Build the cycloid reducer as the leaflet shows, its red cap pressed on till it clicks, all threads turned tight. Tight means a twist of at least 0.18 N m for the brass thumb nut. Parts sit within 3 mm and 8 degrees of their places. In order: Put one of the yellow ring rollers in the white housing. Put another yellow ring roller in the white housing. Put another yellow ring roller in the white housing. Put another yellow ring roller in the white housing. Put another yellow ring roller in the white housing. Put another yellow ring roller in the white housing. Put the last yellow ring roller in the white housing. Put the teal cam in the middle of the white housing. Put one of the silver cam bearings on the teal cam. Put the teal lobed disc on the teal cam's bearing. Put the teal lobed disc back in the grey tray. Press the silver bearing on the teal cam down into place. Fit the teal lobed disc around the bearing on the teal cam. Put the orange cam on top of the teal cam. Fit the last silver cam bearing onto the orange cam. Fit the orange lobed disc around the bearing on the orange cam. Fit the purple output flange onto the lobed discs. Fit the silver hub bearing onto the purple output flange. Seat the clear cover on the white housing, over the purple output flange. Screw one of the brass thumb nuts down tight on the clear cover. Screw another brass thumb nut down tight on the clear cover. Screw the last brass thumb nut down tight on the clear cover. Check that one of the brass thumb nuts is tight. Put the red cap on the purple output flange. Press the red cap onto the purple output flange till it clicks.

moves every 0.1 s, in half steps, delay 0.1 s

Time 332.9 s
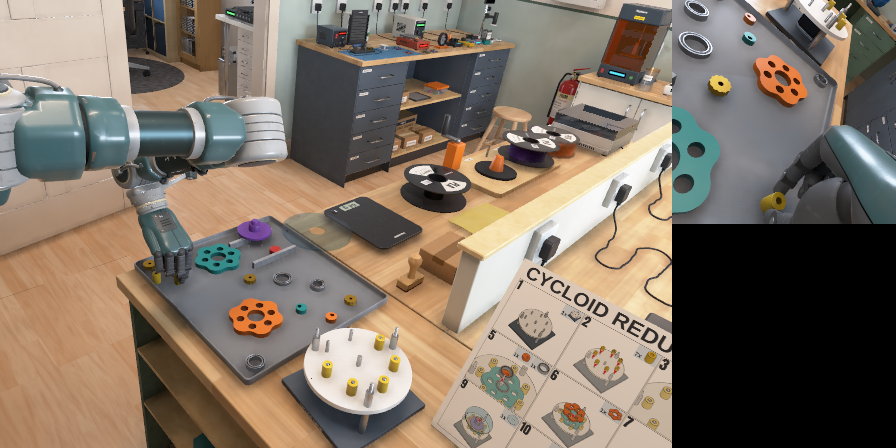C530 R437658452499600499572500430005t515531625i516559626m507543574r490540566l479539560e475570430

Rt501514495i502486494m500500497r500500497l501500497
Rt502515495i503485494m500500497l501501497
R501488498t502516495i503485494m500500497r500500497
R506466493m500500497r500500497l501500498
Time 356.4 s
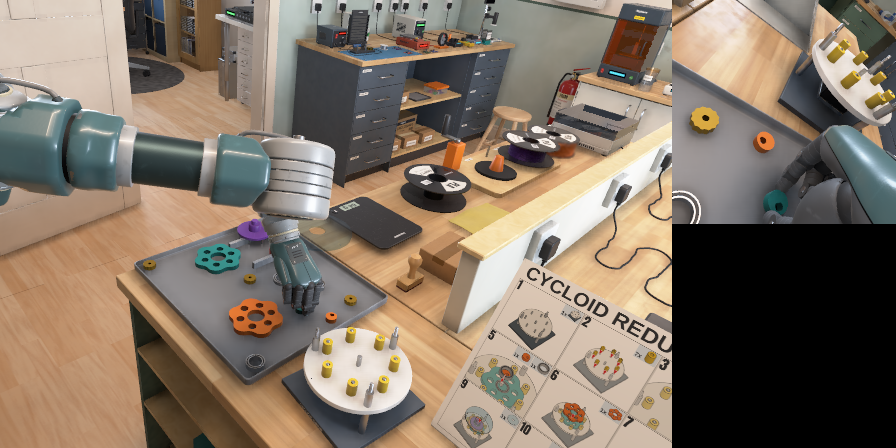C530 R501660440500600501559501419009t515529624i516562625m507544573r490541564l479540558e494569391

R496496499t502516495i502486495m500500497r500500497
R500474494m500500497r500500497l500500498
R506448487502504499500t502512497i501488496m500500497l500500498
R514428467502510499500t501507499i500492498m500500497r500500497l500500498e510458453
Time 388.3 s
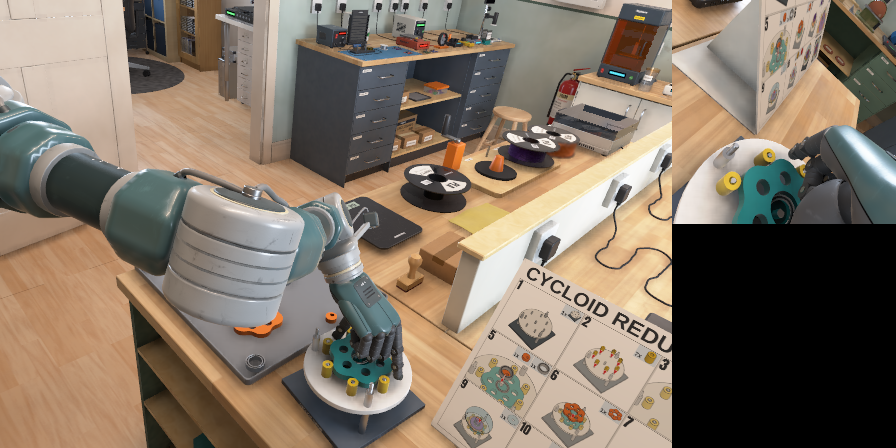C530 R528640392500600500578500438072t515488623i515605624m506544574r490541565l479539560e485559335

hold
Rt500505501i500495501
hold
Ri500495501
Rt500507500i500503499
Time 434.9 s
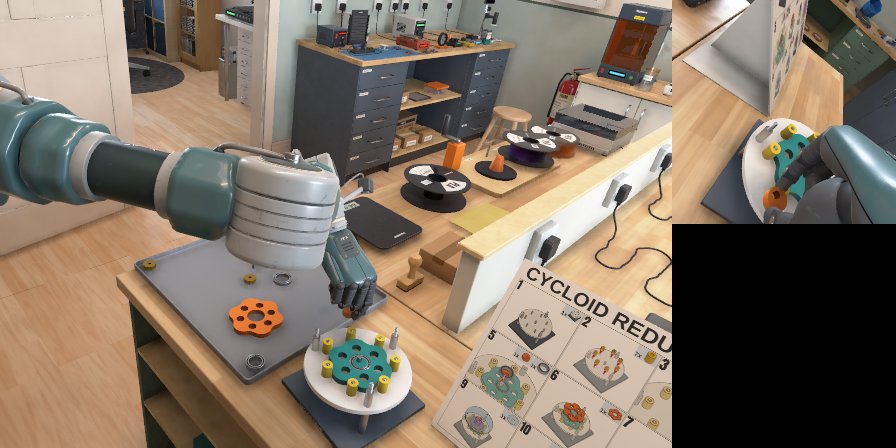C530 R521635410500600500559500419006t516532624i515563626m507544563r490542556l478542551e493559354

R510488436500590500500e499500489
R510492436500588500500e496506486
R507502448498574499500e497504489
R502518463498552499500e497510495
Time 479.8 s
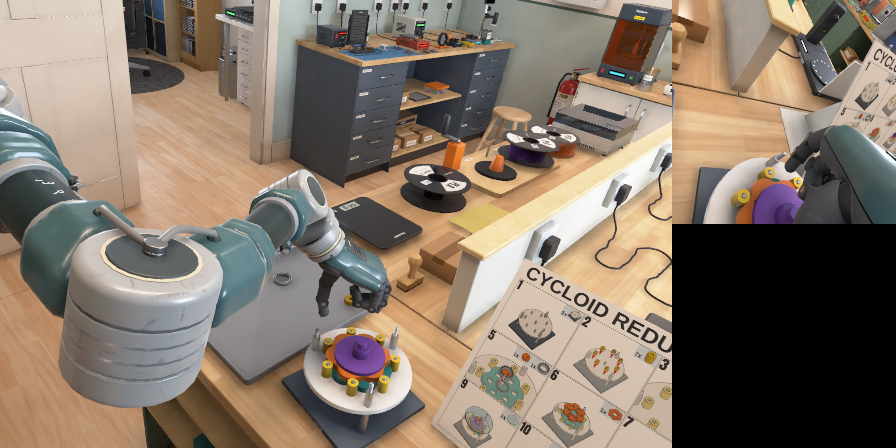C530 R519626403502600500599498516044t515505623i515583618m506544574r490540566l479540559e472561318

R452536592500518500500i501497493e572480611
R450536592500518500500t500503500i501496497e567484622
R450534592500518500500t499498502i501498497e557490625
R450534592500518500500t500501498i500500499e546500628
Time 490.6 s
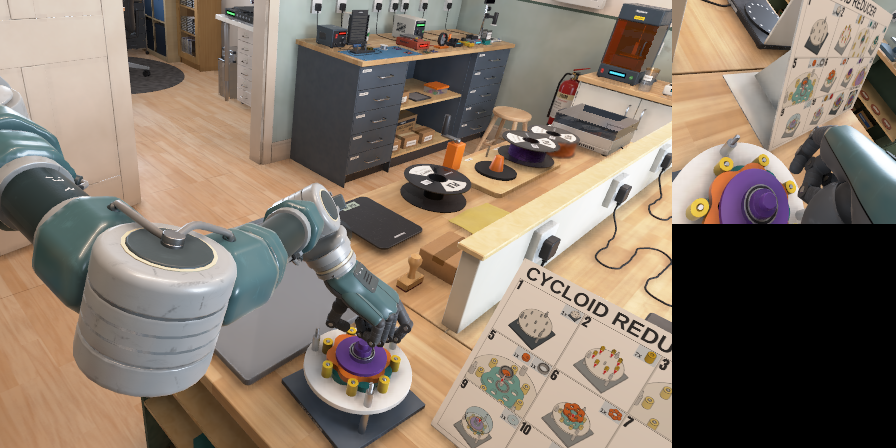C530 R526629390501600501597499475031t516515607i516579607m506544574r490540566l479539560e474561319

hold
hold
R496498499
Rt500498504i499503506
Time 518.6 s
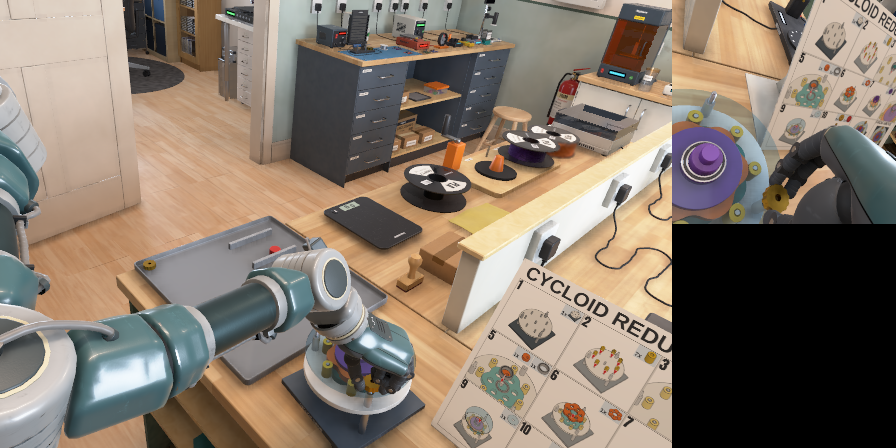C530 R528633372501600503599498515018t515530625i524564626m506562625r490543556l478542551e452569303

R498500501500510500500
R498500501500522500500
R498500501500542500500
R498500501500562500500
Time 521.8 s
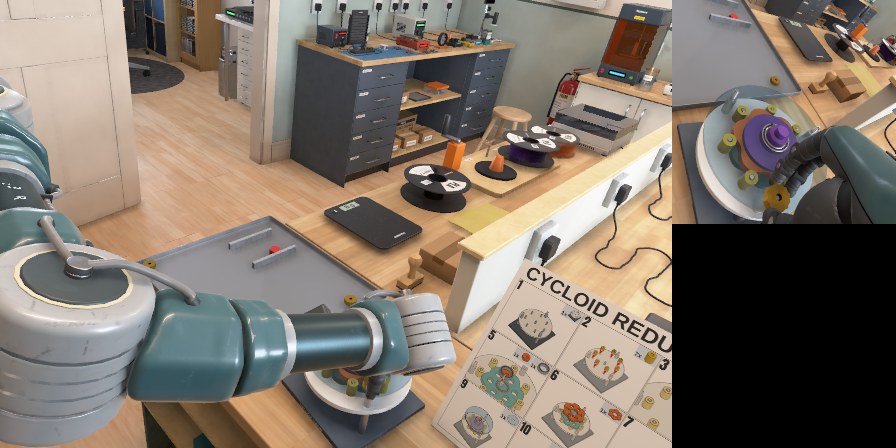C530 R529634372496600502516499599017t517531624i524564626m506563625r490543556l478542551e462560309

hold
Rt502515495i498488496m500494498
R499498498499498498500t501505499i499496499m500498500
R499498498499494498500t500499500i500501500m500501500
R499500498499488498500t500499500i500501500
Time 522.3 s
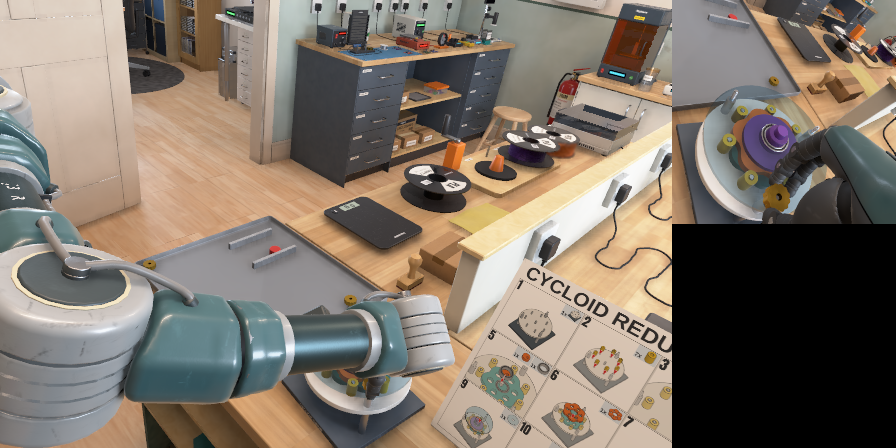C530 R529634372497600503516498599018t516531624i524564626m506563625r490543556l478542551e462560309

R499500498501470498500t500498500i500501500m500502500
R498498499500446500500t500498500i499501500m500502500
R496498499498418499500t500494500i499504499m500505500r500499501l500499501
R496498499498398499500t499495500m500506500r500499502
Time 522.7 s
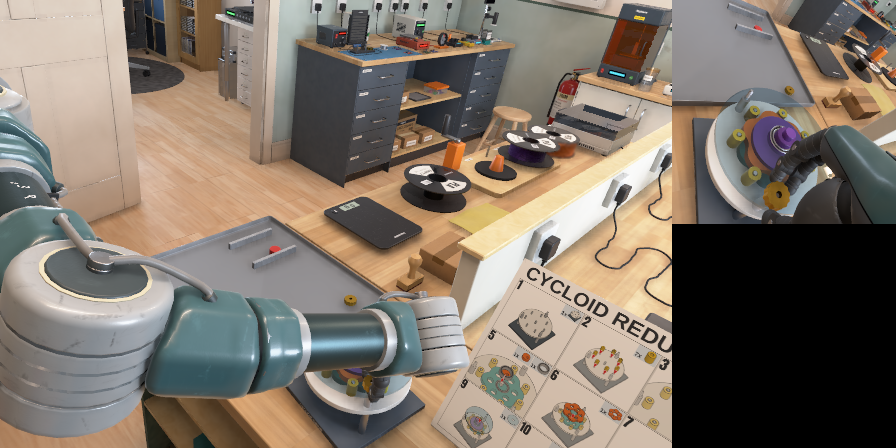C530 R529634372497600502494498600023t516529624i525568626m506566625r490543556l478542551e466560312

R496498501500390500500m500506500r500498506l500499504
R498496501500386500500r500499504l501499504e572500590
R498496501500386500500i500499500m501500500r500499507l501499506
R498494501501386498500m500498500r500499505
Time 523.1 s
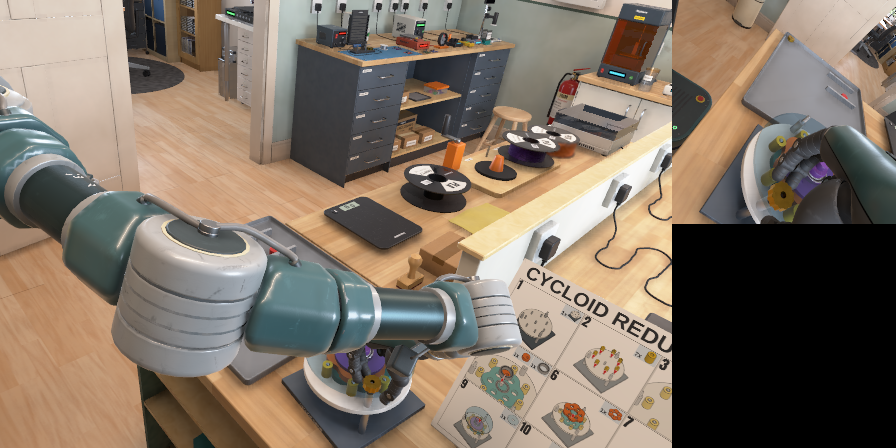C530 R529634372498600500427498569033t516524624i524571625m506573625r490541560l478540554e480561327

R496498501498386499500m500497500r500499504l500500503
R496498501498386499500l500500502e529494556
R498498501498386499500r500500501
R498496501500386500500
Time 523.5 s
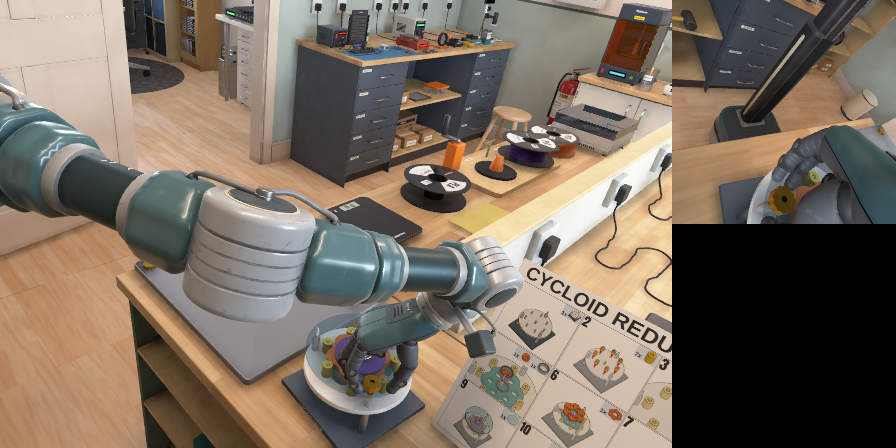C530 R529634372499600499400499495031t516524624i524570625m506570625r490540565l478539559e487560340

R498498501500386500500
R498498501500386500500
R496500501500386500500
R496500501500386500500
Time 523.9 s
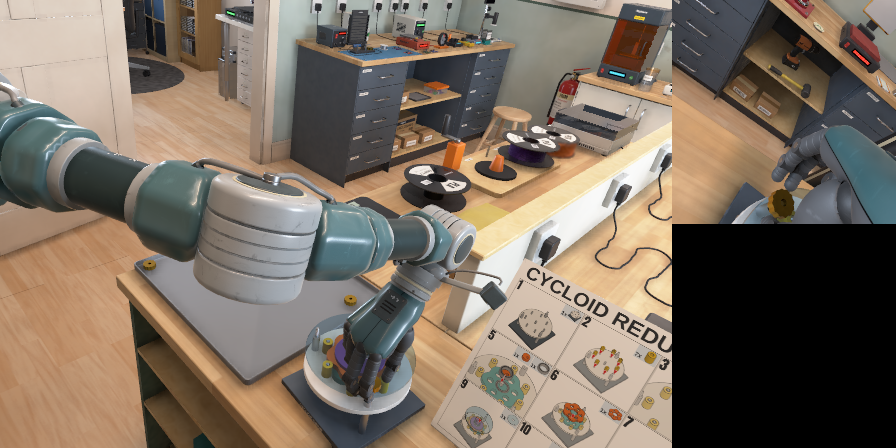C530 R529634372500600499435499424031t516524624i524570625m506570625r490540566l478539559e488559341

R498498501500388500500
R497498503500388500500
R497500503500388500500
R495500503500386500500
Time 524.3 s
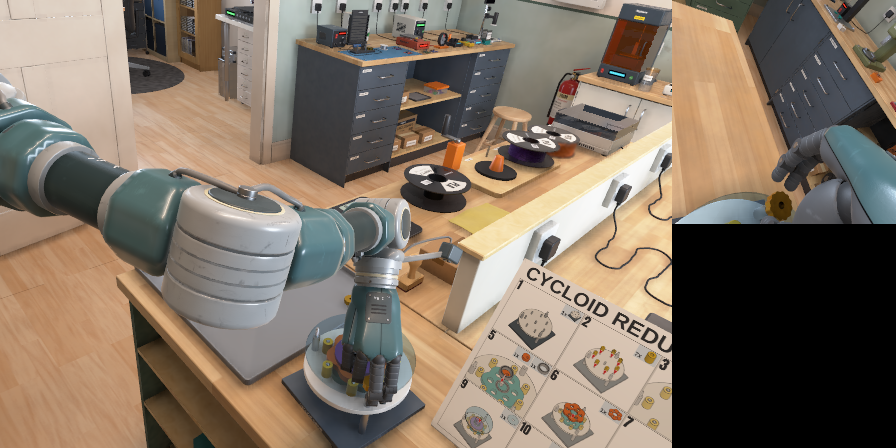C530 R529634372501600500511500401031t516524624i524570625m506570625r490540566l478539559e483558332

R496498501499386502500
R496498501499386502500e425522415
R496500501502388501500e413528418
R496500501502390501500
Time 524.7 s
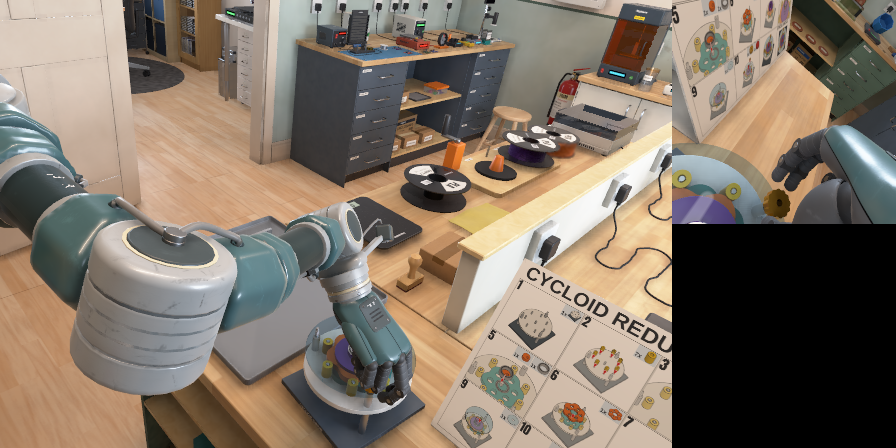C530 R529634373500600500580500440031t516524624i524570625m506570625r490540566l478539559e472561317

R496496501502404499500e423516442
R496498499501424498500
R498498501501448498500
R500500500500468500500
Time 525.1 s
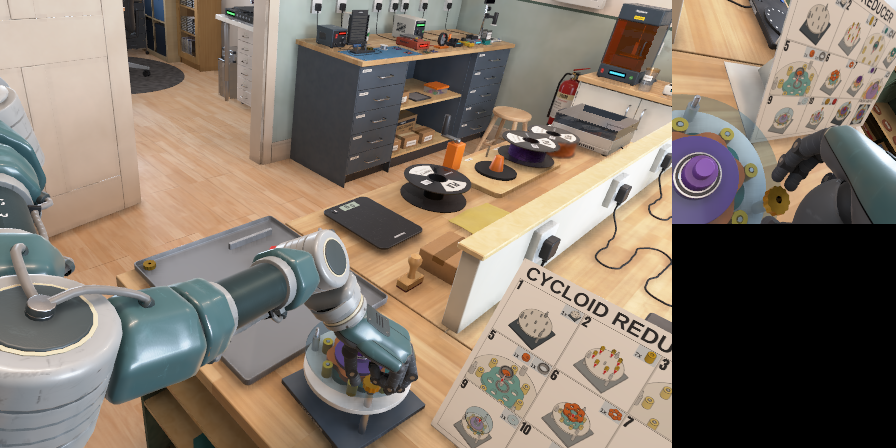C530 R528633373500600500600500503031t516524624i524570625m506570625r490540566l478539559e457565305

R500500500502484501500
hold
hold
hold
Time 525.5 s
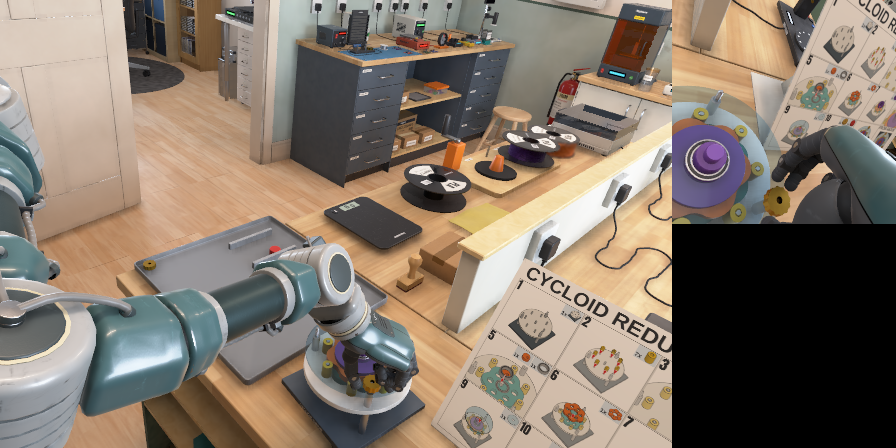C530 R528634373500600500598500519031t516524624i524570625m506570625r490540566l478539559e454564304

Rt499504500i500495500m500495500
hold
R498498501500502500500t500504500i500495500m500495500
Rt500504500i500495500m500495500
Rt500499500i500495500m500495500
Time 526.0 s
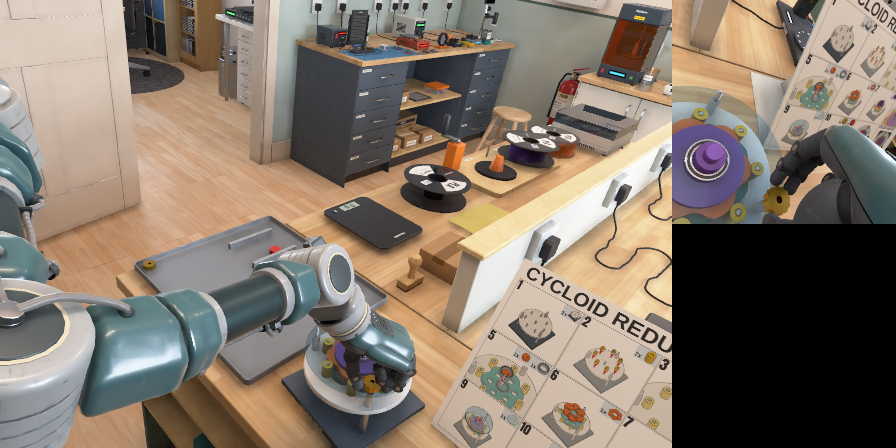C530 R528634373500600500598500518023t515527624i524565625m506565625r490540566l478539559e454564304

R498500501500504500500i500497500m501500500
R498500501500518500500t501508498i499497499m500497498r500500499
R498500501500536500500t502518495i499494498m500494497r500500497l500500497e518504511
R498500501498568499500t502522493i498490496m499490495l501500497
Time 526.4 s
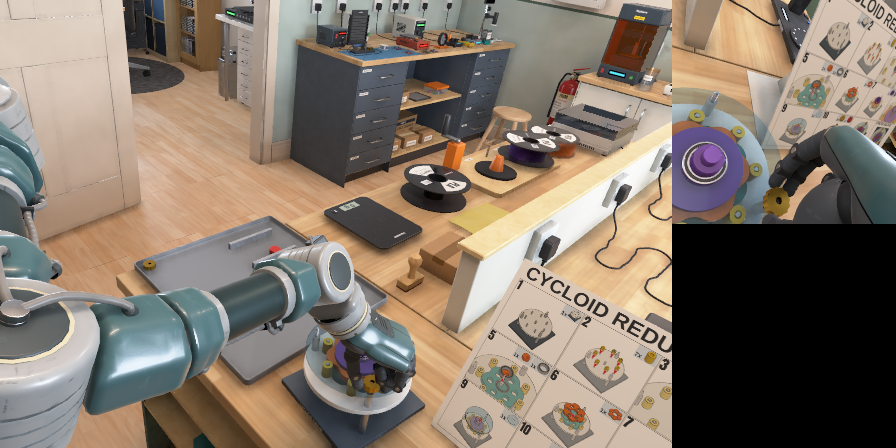C530 R529634373500600500599500513021t515527624i524563626m507564625r490540566l478539559e455564304

R499498502498598499500t502517495i498492497m499492497r500500497
R502498501498614499500t502514496r500500497l501501498
R502498501500616500500t503516495l501501498
R501496498500618500500t503519494i499491497m500492497r500500497l500500498
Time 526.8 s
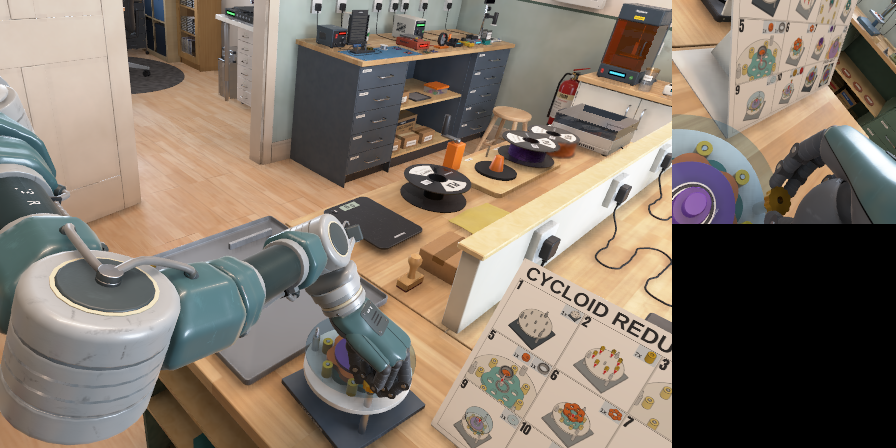C530 R528634373500600500589500453018t514529624i523562625m506562625r490540562l479540556e468562314

R501496498498618499500t504520494m500492497r500500497l500500498
R501496498498618499500l500500498
R501496498500618500500r500501497l500501498
R501496498502618501500
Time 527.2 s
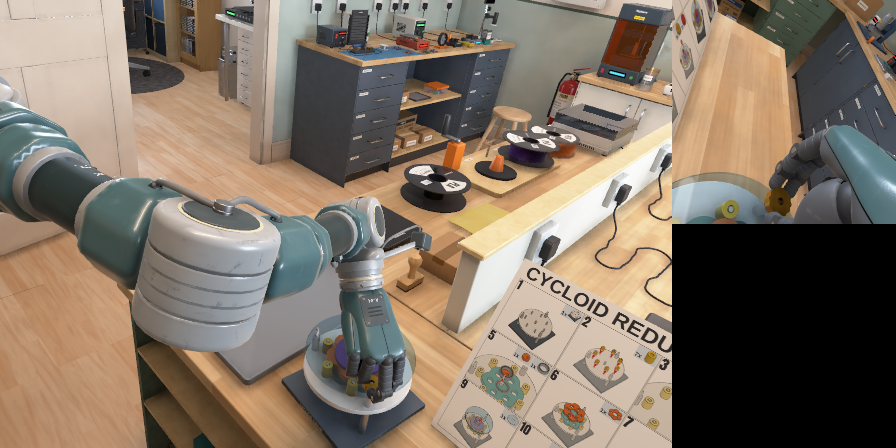C530 R529634373500600500526500403018t513529624i524561625m506562625r490540559l479540553e482559330

R501496498500618500500
R499496498500618500500m500491496r499501499l500501499
R499496498501618498500
R498496499502618499500
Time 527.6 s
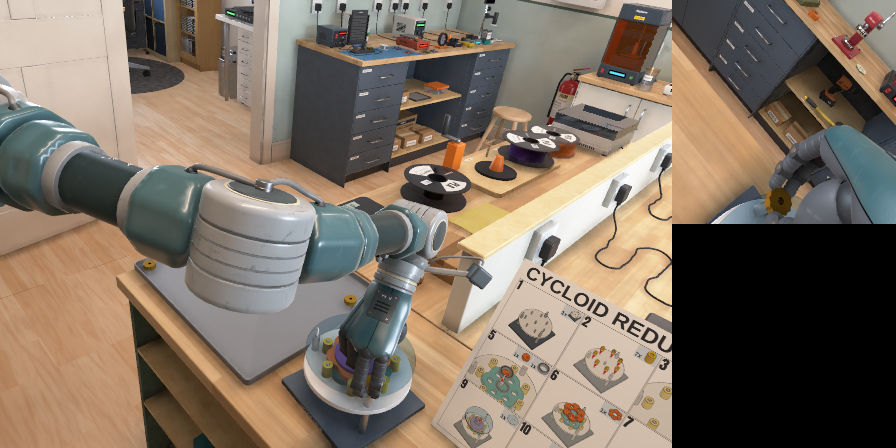C530 R528634373500600500446499416017t512529624i524561625m506563625r490541557l478541552e488560340

R498496499502618499500t506520494r500502499
R498496499502618499500e497492489
R499498498502620499500
R498498499503620497500
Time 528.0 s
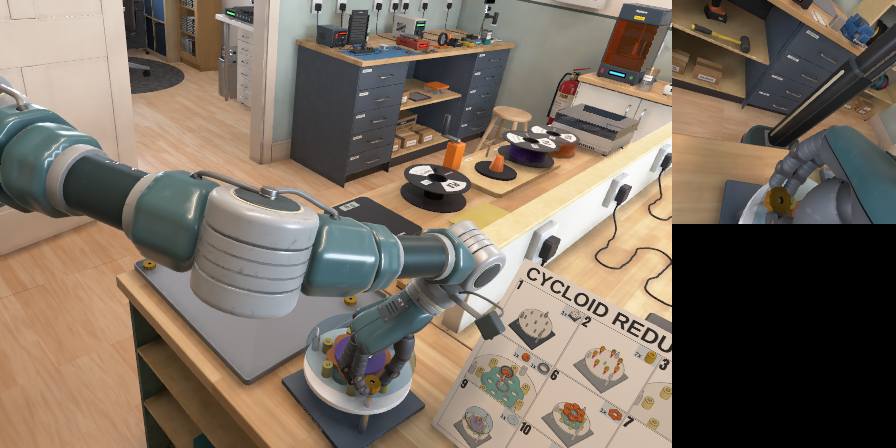C530 R528634373499600500402499483017t513530624i524562625m506563625r490543556l478542551e488561340

R496498499503620497500
R496498499502618499500
R498498499502618499500
R498498501501620498500
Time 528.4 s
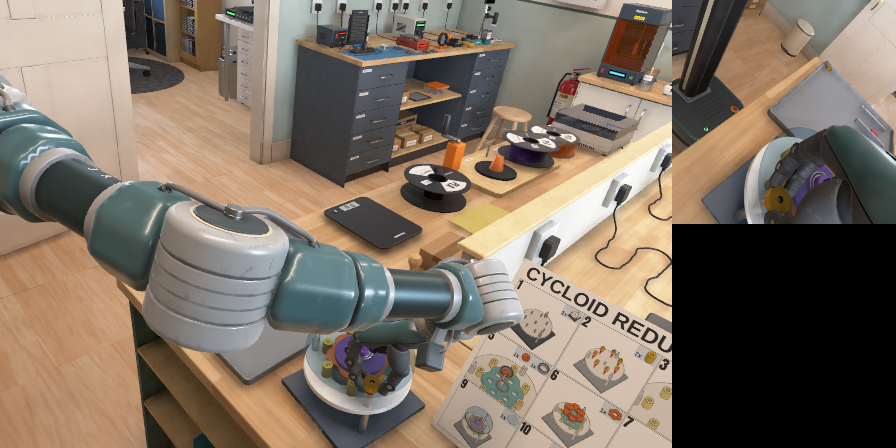C530 R528634373500600500421500561017t514530624i524562625m506563625r490543556l478542551e480560328

R498498501501616496500e424504419
R498498501503600497500
R498498501503580497500
R498498501502556499500
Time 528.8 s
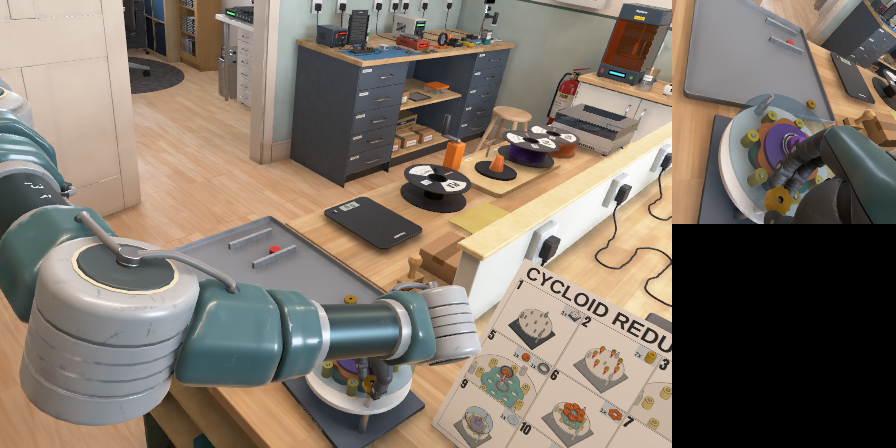C530 R528634373500600499487501599017t514530624i524562625m506563625r490543556l478542551e467561312

R498498501502536499500
hold
R498498501501506498500
hold
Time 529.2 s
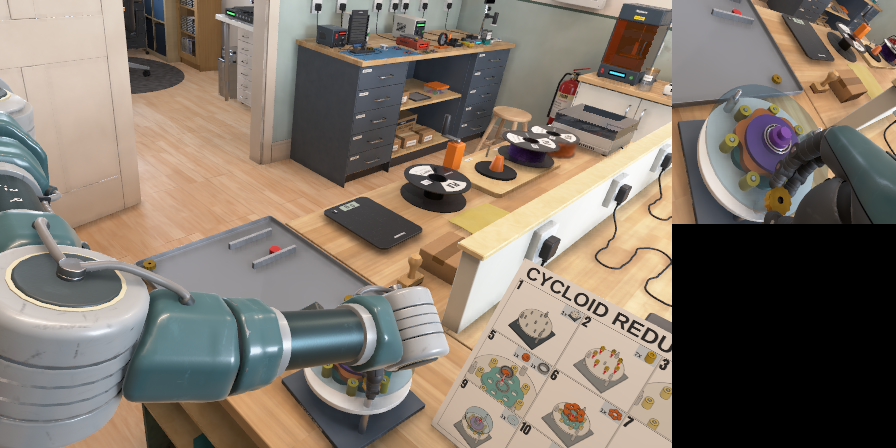C530 R528634373499600500515500599017t514530624i524562625m506563625r490543556l478542551e461559308

hold
Rt504515496i499493498m500493498
R498498501501498498500t501505499i499498499m500498499
R498498501501496498500t500499500i500501500m500501500
R498498501501490498500t500499500i500502500m500501500
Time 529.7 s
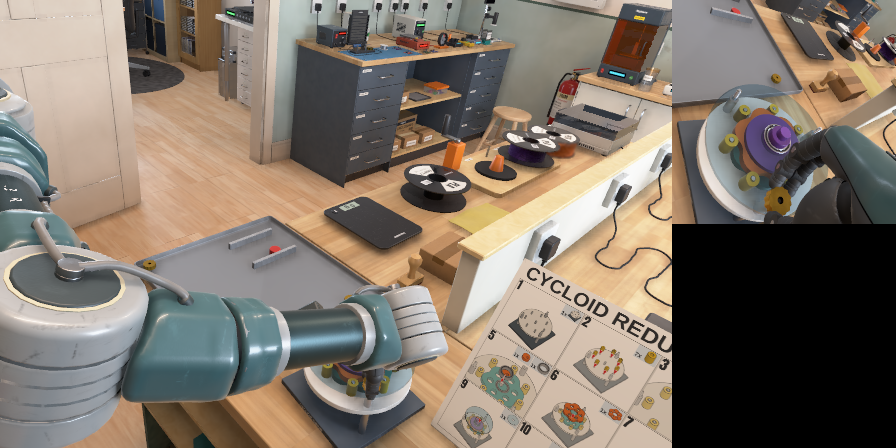C530 R528634373500600500515500599018t514529624i524562625m506563625r490543556l478542551e461559308

R498498499501470498500t501499500i500502500m500502500
R498498499500446500500t501499500i500503500m500503500
R501498498500418500500t501496500i500505500m500505500r500499501l500499501
R500498500500398500500r500499502l500500503
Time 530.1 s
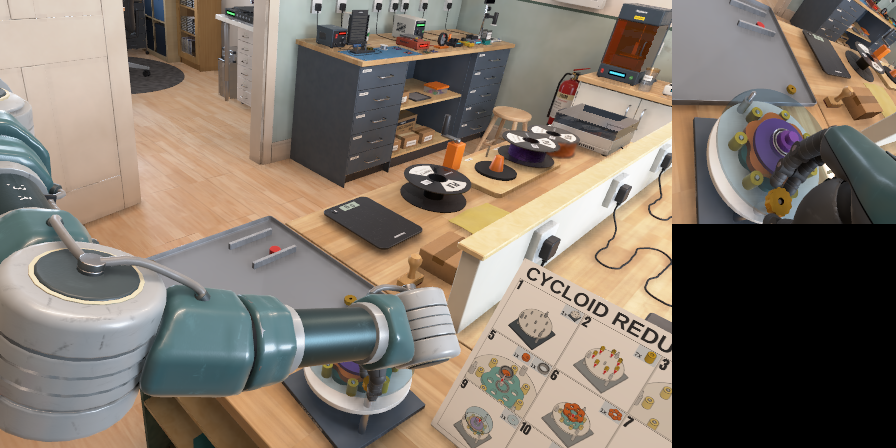C530 R528634373500600500494500600023t514527624i524564625m506565625r490543556l478542551e465560311

R500498500500388500500i500504500r500498506l501498505
R500498500500386500500r500499504l500499503
R498496499500386500500r500499507l501498504
R498496499500386500500r500499505e554504580
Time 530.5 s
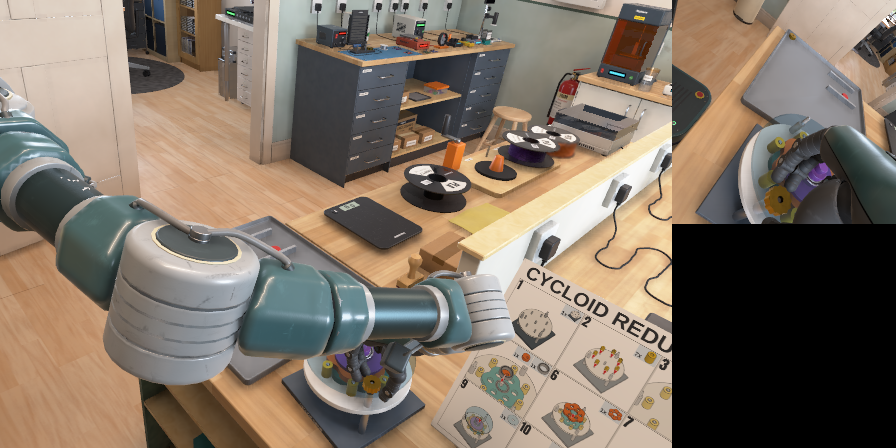C530 R528634373500600501427500569031t515523624i524569625m506569625r490541561l478540555e479562325

R498498499498386499500r500499503l501499503
R500496500498386499500r500500502
R498498499498386499500r500500501
R499498498498386499500l500500501
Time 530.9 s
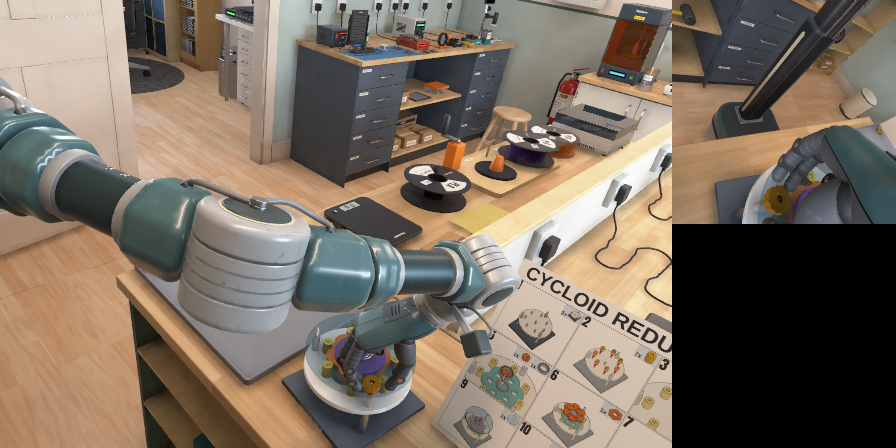C530 R529634373500600501400500495032t515523624i524570625m506570625r490540565l479539559e487562338

R498500499498386499500e505488510
R498500499500386500500
R498498501500386500500
R498498501500388500500
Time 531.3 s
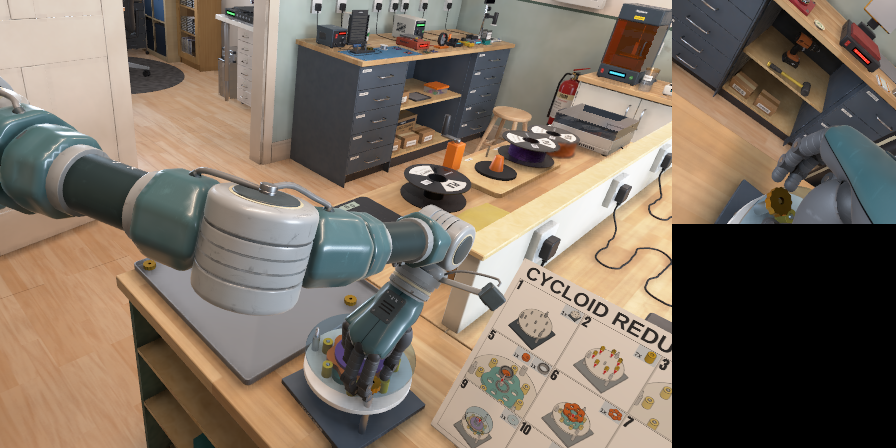C530 R529634373500600501435500424032t515523624i524570625m506570625r490540566l479539559e488560340

R498500501500388500500
R496500501500386500500
R496498501500386500500
R496498501500388500500
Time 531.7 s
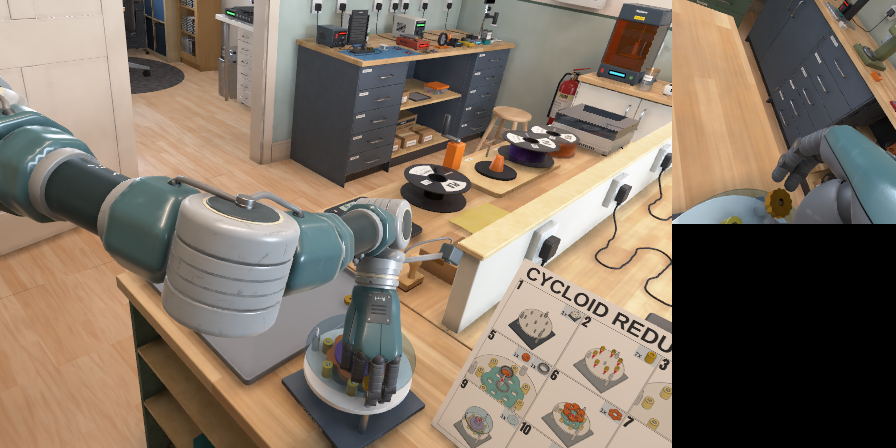C530 R529634373499600501511501401032t515523624i524570625m506570625r490540566l479539560e483560332

R498500501501388498500
R496500501501386498500
R496498501500386500500e419510422
R496498501500390500500
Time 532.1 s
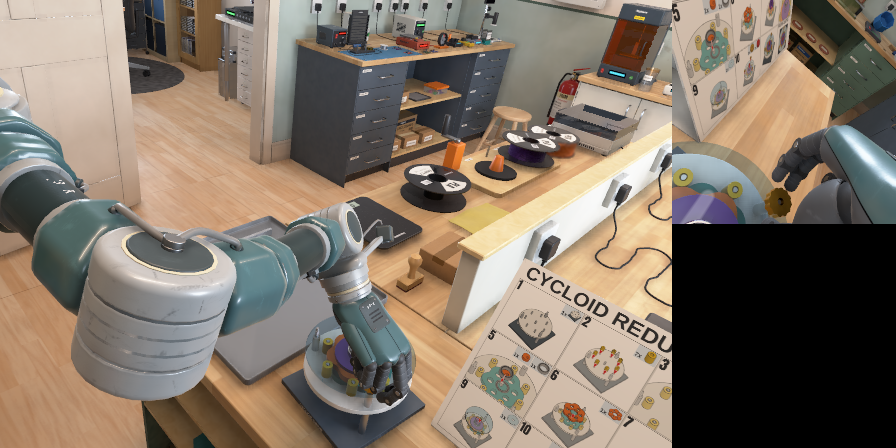C530 R529634373499600500579501439032t515523624i524570625m506570625r490540566l479539560e472561317

R496500501502404499500
R496500499502424499500e445502461
R498498499502448499500
R500498500502468501500
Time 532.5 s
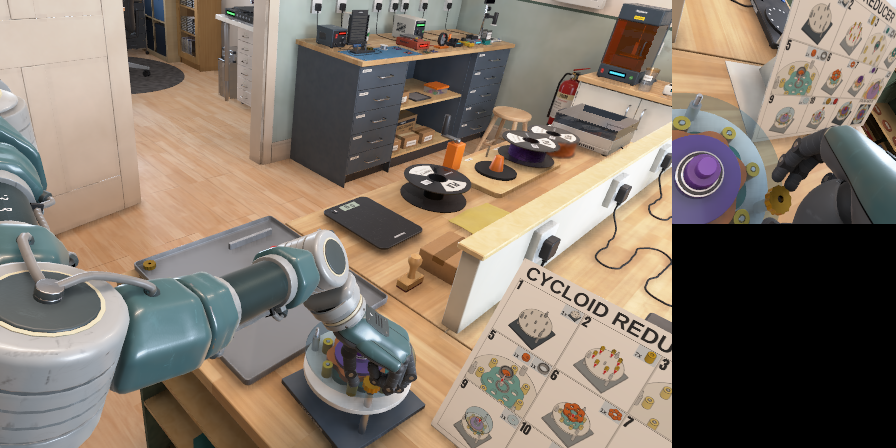C530 R528634373500600499600500504032t515523624i524570625m506570625r490540566l479539560e458562306

R498500499500484500500
hold
R498500499
hold
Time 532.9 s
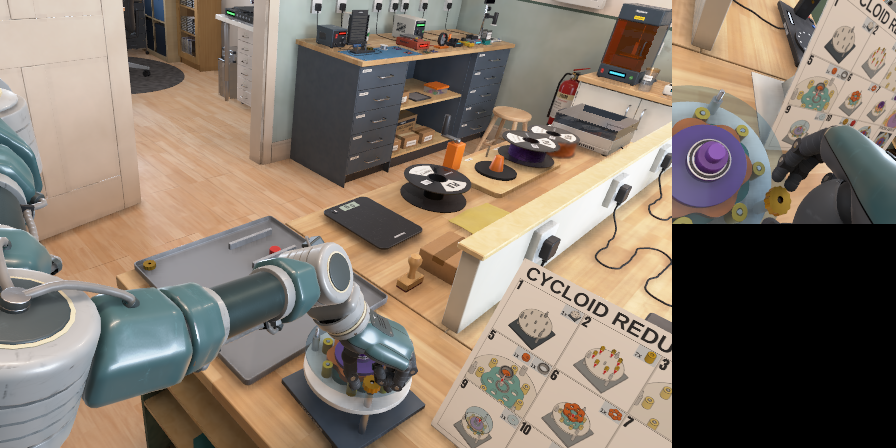C530 R528634373500600500598500519032t515523624i524570625m506570625r490540566l479539560e455562304

Rt500503500i500499500m500498500
Rt500505500i500497500m500495500
R498498501500502500500t500505500
Rt500505500i500497500m500495500
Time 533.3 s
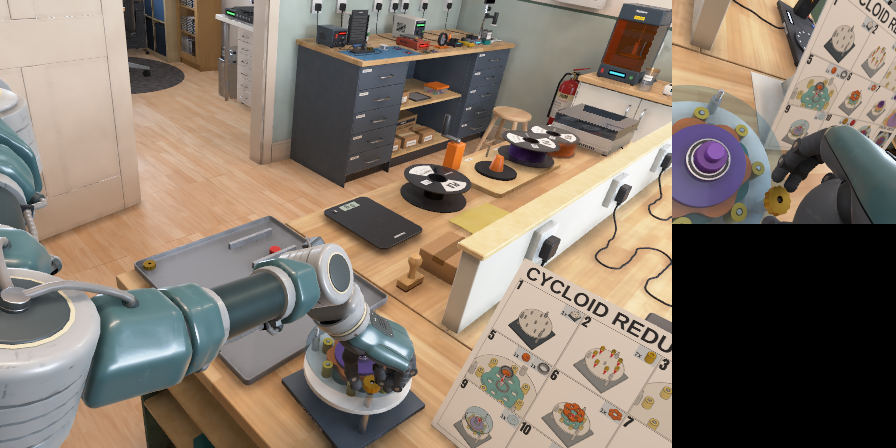C530 R528634373500600500598500519028t515525624i524569625m506568625r490540566l479539560e455562304

Rt500504500i500497500m500495500
R498500501500502500500t501500500i500497501m500498500
R498500501500504500500i500497501m500501500
R498500501500516500500i500496500
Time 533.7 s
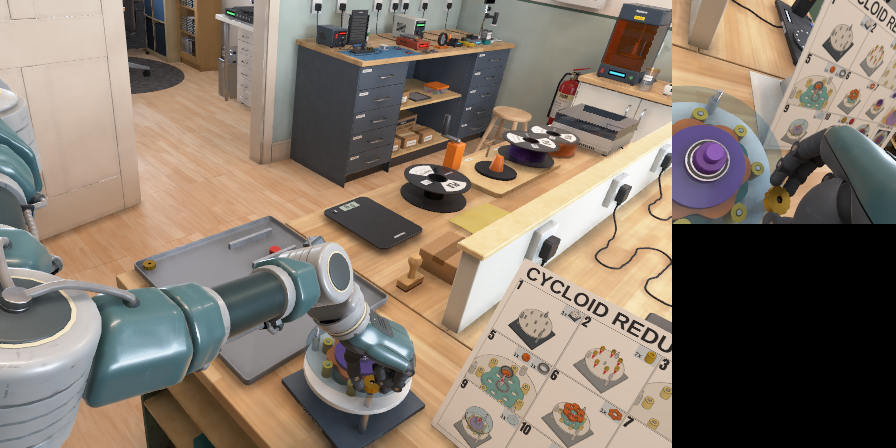C530 R528634373500600500599500517022t515528625i524565626m506564626r490540566l479539560e455562304

R498498501500536500500i500494500
R498500501500568500500t501508498i499496498m500495498r500500499l500500499
R499500502500598500500t501514497i499494498m500493498r500500497l501500497
R500500500498614499500m500493498
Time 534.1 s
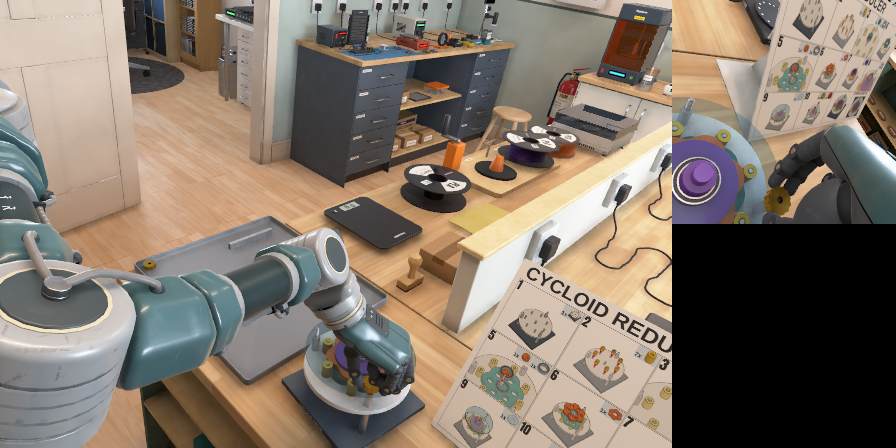C530 R528634373500600501598500483020t515529624i524563626m506564625r490540566l478539559e460562307

R500498500498618499500t501514496i499494498m500493498r500500497l501501497
R501498498498618499500t502516495i498493498m500492497r500500497l501501497
R501498498500618500500t503518494i498492497m499491496r500500497e568490580
R499496498500618500500t504521493i498492497m499490496r500500497l500500498
